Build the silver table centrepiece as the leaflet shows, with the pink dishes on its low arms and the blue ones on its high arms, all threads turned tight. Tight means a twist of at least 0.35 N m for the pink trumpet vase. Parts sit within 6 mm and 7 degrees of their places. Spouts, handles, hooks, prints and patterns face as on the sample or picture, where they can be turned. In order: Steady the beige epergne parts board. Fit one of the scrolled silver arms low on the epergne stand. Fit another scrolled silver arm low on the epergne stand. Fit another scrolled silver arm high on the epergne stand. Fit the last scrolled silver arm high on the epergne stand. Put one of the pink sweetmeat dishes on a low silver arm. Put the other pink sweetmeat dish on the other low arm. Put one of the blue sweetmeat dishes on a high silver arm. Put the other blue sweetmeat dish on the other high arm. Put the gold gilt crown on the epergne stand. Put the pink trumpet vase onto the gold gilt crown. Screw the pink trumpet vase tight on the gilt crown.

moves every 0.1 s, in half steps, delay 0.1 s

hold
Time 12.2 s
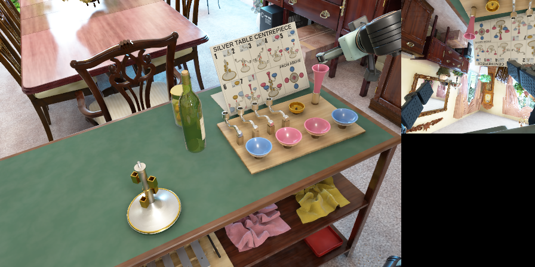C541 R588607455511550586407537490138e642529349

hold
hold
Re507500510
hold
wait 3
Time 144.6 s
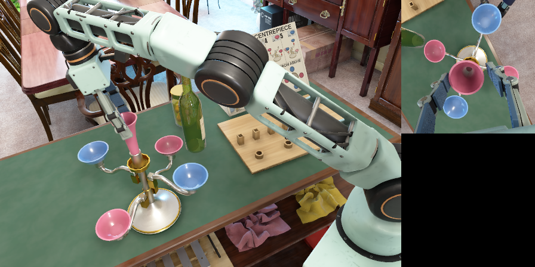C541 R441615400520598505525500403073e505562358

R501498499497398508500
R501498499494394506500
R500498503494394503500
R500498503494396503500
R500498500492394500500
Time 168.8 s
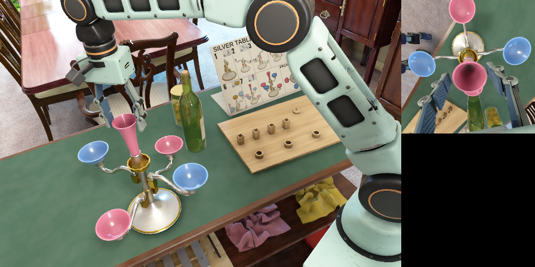C541 R441615399500600500402500521072e524548370

hold
hold
R500500500
hold
hold
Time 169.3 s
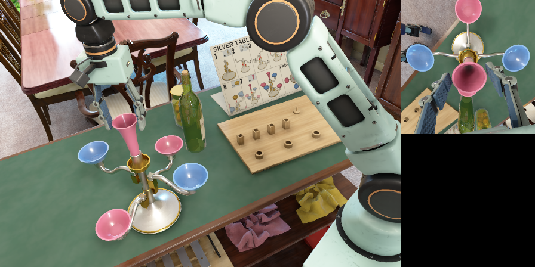C541 R441615399500600500401500512067e524548370

hold
hold
hold
R503504500499536499495
R503506500499574499500
R501508501499598499500
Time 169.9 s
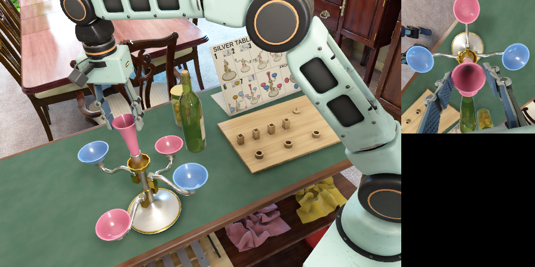C541 R441615399499600500402500522060e524548370

R503508500499608499500
R503508500499604499500
R506508500499586499500
R506508500499552499500
hold
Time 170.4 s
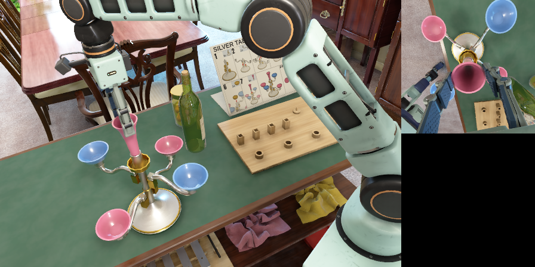C541 R440615400499600500456500590060e522549367

R506508497500504497500
hold
hold
R504508499499536499500
R504508499499574499500
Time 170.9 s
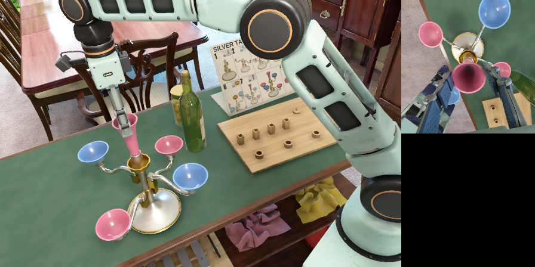C541 R440615400500600500464500593060e522549366

R504508499499598499500
R504508499497610500500
R506508497497604500500
R504508496497586500500
R504506496499550499500
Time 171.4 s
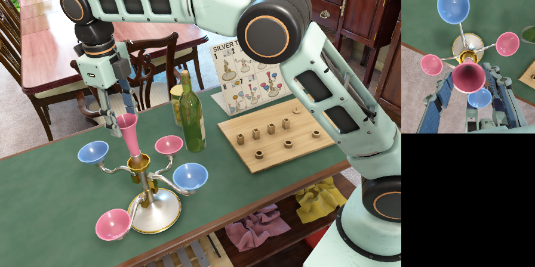C541 R440615401499600500547500588060e521549363

R503506494499518499500
hold
hold
R504506496499536499500
R503506497499574499500e490502484
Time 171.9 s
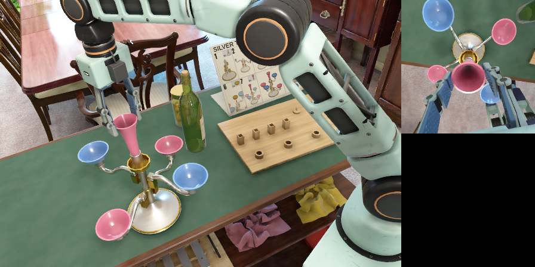C541 R440615401499600501566500575059e521549363

R503506497497598500500
R502506496497606500500
R501506499500604500500
R501504499500592500500
R501504499500558500500
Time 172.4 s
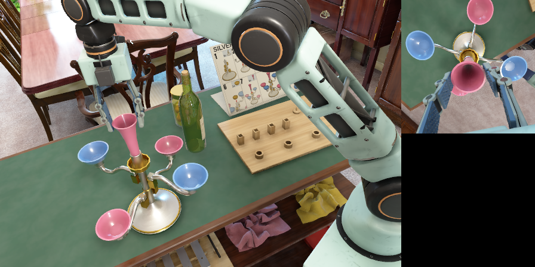C541 R441616400500600500600500503061e519549359

R500502500500526500500
R500502500
hold
R500502500500506500490
R500504500500522500500
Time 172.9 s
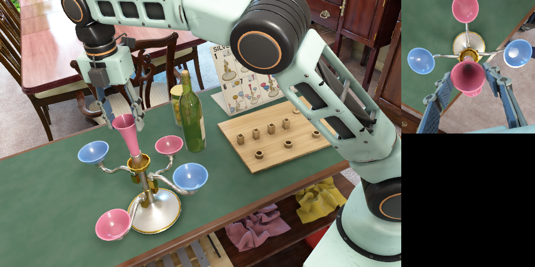C541 R441616400500600500598500479060e518549358

R500504500500536500500
R500504500500528500500
R500504500500514500500
hold
hold
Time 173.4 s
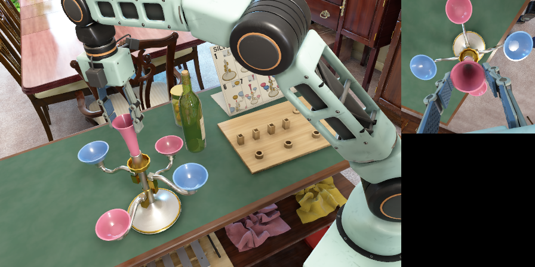C541 R441616400500600500594501465059e518549357

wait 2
R501500501499508499526
R501496501
R500482500500506500500
R503464497501500501500
R519446490504484507500
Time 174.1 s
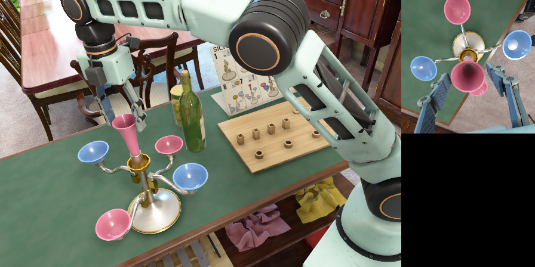C541 R441614400500600500593500462080e518549357

R537436484507470513500
R556436477512456519500
R566448473516446523500
R563458473518446522500
R553464477518454516500
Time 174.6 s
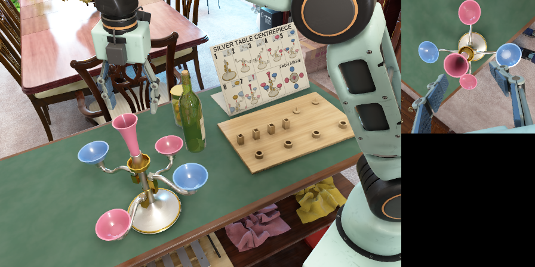C541 R452599396484599507599516494085e541535351

R537474484514468509500
R523484489508480506500
R510494496
R503498500500498500500
hold
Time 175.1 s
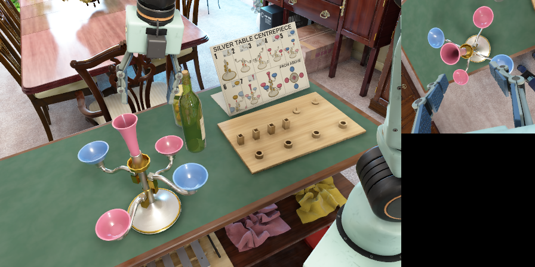C541 R461593392472595512594525523085e562530348

hold
hold
hold
hold
hold
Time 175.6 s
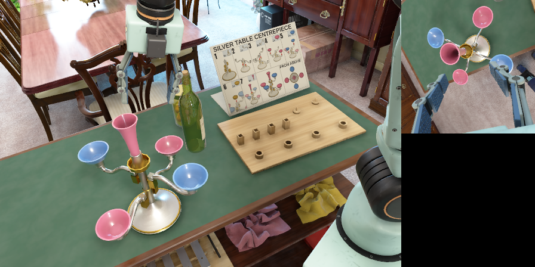C541 R461593392472595511594525523085e561530348

hold
hold
hold
hold
hold
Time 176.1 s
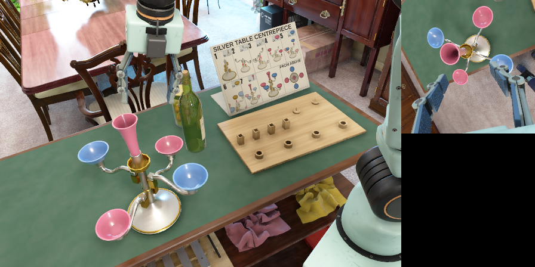C541 R461593392472595511594525523085e561530348

done
